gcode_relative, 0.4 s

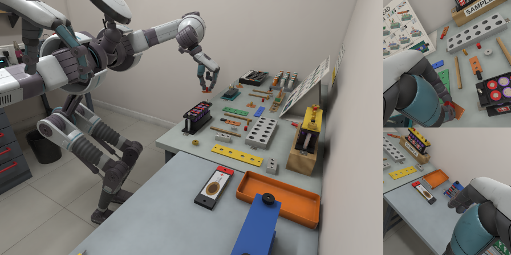R 340 -543 1161, 1 0 -100, 100 1 1, 119, tips 21 -14 152, 30 130 154, 6 130 155. L 607 84 938, -2 5 -100, -100 4 3, 0, tips 21 -45 153, 24 -72 155, 9 -55 80. Base. Camera 733 -971 1296, -16 86 -49, 98 20 2

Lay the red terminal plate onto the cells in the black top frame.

T2 G91 G1 X1.8 Y-39.7 Z0.0 A0.4 B1.8 C-25.1 S0.5
T2 M100 (thumb) 1.0 0.0 0.5
T2 M100 (middle) 0.0 -1.0 -0.6
